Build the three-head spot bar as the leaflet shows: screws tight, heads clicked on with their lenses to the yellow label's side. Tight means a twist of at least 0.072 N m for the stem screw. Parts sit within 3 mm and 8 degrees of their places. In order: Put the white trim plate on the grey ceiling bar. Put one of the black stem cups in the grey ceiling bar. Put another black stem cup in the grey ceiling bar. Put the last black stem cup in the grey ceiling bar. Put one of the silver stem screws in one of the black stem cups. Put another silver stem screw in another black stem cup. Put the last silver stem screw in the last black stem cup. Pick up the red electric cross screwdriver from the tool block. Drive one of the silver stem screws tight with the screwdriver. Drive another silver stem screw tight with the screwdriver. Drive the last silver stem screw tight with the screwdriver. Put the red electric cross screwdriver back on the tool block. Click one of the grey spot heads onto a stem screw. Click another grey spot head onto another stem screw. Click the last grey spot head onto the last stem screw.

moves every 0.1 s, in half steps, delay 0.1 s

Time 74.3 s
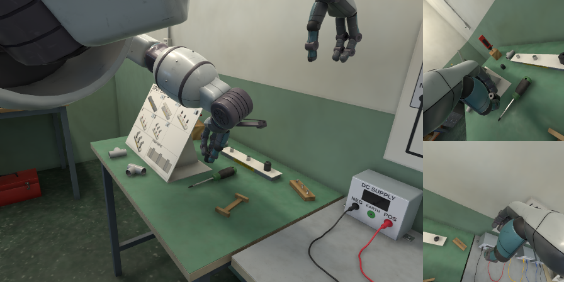C521 R567509428500600500591500541066t521514653i529601655m506601654e568456304 L503592459480597514527519406018t522462653i530424654m506423654e426501473

L578496569493480494500t501489497i500507498m500502499e534504479
L575496577495482489500t501487497i500509498m500504499e525508483
L571498583496484486500t501486497e521510482
L566506581495488485500e516536482
L564512581495490485500t501488497i499509497e509564481
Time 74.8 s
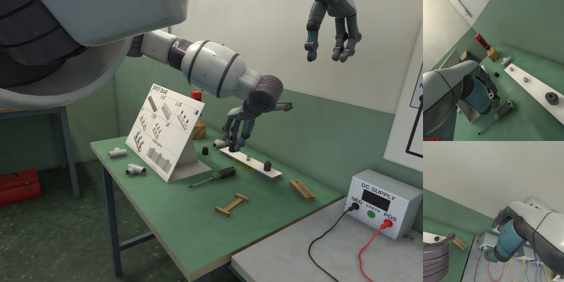C521 R567509428500600500591500541066t521514653i529601655m506601654e569456304 L523591478486599504545510411017t522461653i530424655m506423654e435505467

L558522584497490484500t501491498i499508498m500503499e513574475
L550534581497490484500t501493498i499506498
L545538572500490485500t501494498i500505498m500502499
L530542550502490488500t501495499
L516544526503492492500t501495499i500504499m500501500
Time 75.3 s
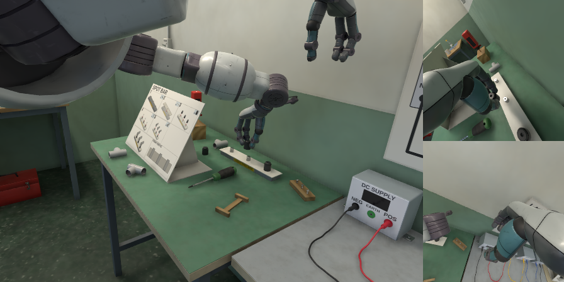C521 R567509428500600500591500541066t521514653i529601655m506601654e569456304 L537600497497600499555501416018t522462653i530424654m506424654e442517457

L506530513t501493498i499505499
L501514506t501492498
Lt501493498
Lt501496499i500504499
hold
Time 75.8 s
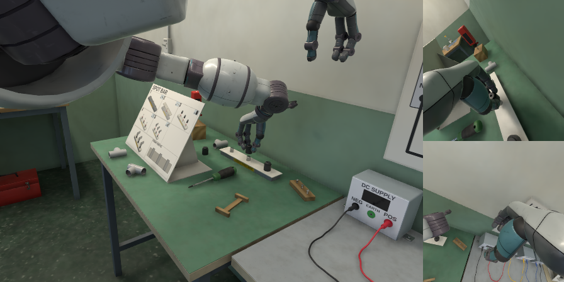C521 R566509428500600500591500541066t521514653i529601655m506601654e569456304 L537603499499600500556501417018t522462653i530424655m506423655e444520455

hold
L501512497
L501522497497500499500
L501526497e503524488
L500522500e503524488
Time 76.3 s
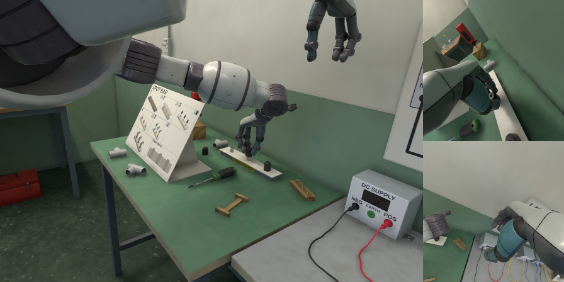C521 R566509428500600500591500541066t521514653i529601655m506601654e569456304 L538607498499600499556500417018t522462653i530424655m506423655e444522454

L500524500e505520487
L500522500e505514491
L500512500e503508497
Le502502499
L500500500
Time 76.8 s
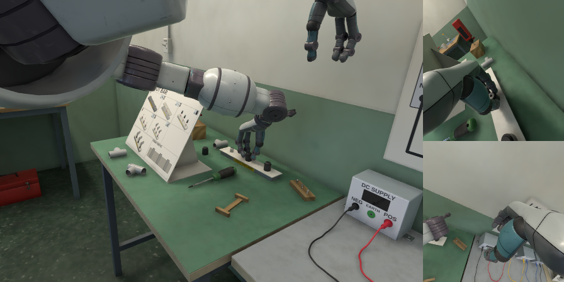C521 R566509428500600500591500541066t521514653i529601655m506601654e568456304 L538611498499600499556500417018t522462653i530424655m506423655e445525451

hold
L500502500t500497499i500503499
Lt500499500i500501500m500501500
Lt500501500i500499500m500499500
hold
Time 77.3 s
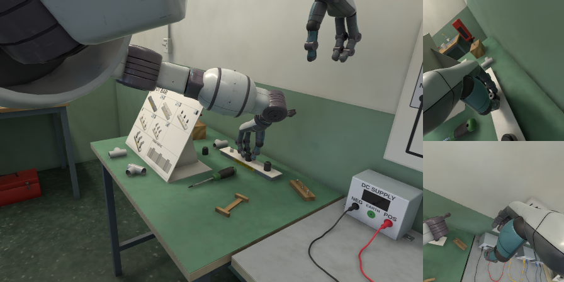C521 R566509428500600500591500541066t521514653i529601655m506601654e568456304 L538611498500600499556500417021t522464653i530423655m505422655e445525451

Lt500501500i500499500m500498500
Lt500501500i500499500
Lt500503500i500496500m500497500
Lt500506500i500492500m500493500
hold
Lt500503500
hold
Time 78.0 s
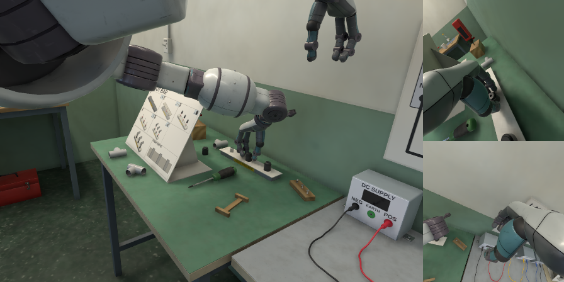C521 R566509428500600500591500541066t521514653i529601655m506601654e568456304 L538611498500600499556500417034t521469653i530415655m505415655e445525451

hold
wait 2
R499502503500514500500t500505500i500497500m500497500 L500472500
R496504506500526500500t500508500i500493500m500493500 L498444501
R489506514500532500500t500506500i500490500m500490500 L492424501500508500500
R484512518500536500500t500504500i500495500m500495500 L482420499498516501500
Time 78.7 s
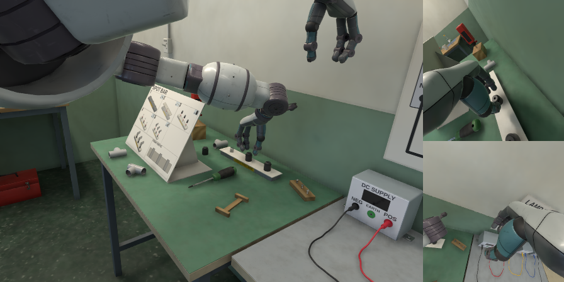C521 R566510429499600500596501527054t521520653i529595655m506595654e568454309 L537601498500600500554500416035t521469653i530414655m505414655e441521457

R481514521500538500500t500503500i500496500m500496500 L464414498498522501500e432452575
R480516524498538501500t500503500m500498500 L451408497498526501500e417446580
R479518527498538501500t500504500 L439412496498526501500e409448577
R476518530500538500500i500497500m500498500 L432414495498526501500e405450568
R476522530500538500500t500501500i500499500m500499500 L428420494498528501500e404452559
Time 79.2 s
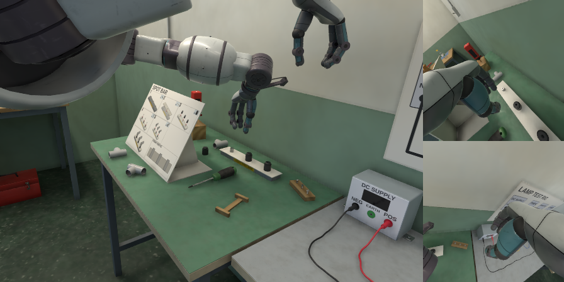C521 R560515436499600501600501491045t522525653i529590655m506590654e567449327 L524578497500600501534501406035t521469653i530414655m505414655e419508476

R474520531500538500500t500501500 L426418495496528502500e403452553
R474524531499538503500m500501500 L425420493496526502500e404454546
R476524535499538503500 L425422493496526502500e406456539
R475522537500538500500 L426418495498528501500e405450533
R474524535500538500500e474482575 L425422493498528501500e405452526
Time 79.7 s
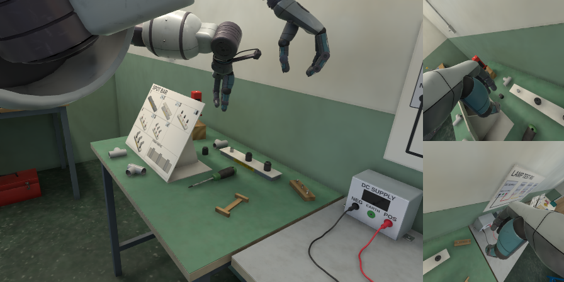C521 R554521445498600503590503457044t522525653i529590655m506591654e562447347 L504557495500600501509501400035t521469653i530414655m505414655e393496488

R473526534501538502500e468474571 L425424493498526501500e405456522
R475520537503538501500e470486567 L423418494498526501500
R475524537500536500500e475504568 L425420493497528503500
R477526536500536500500 L425422493496528502500
R479524537503538501500 L428420494498526501500
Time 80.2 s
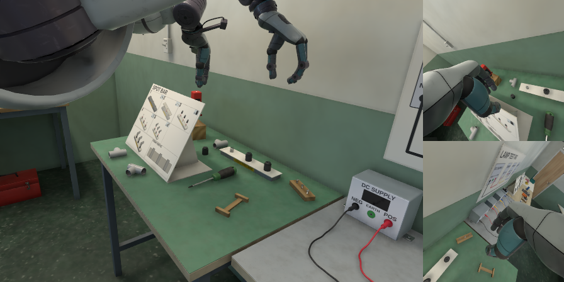C521 R547527454499600504570504428044t522526653i529590655m506591654e555446365 L484536493500600501484500401035t521470653i530414655m505414655e367484491

R478528536503538501500 L425424493498526501500
R477526536501538502500 L425420493498528501500
R477522536501538502500 L426420495498530501500e403468488
R479524537503538501500 L433428496498530501500e409472485
R479526537503536501500 L446440495498528501500e421480484
